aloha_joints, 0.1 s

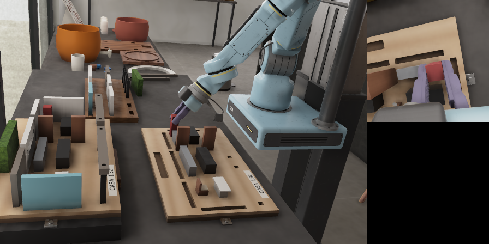R joints -75 43 -47 132 -21 -17 75, 467 231 72, 59 1 -81, 0 -100 -1, 20. Torso joints 498. Base. Camera 719 1223 508, -24 -89 -40, -97 22 11
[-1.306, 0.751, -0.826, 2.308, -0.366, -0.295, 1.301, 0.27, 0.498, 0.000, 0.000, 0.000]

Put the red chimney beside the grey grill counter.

[-1.302, 0.768, -0.822, 2.310, -0.351, -0.315, 1.305, 0.19, 0.498, 0.000, 0.000, 0.000]
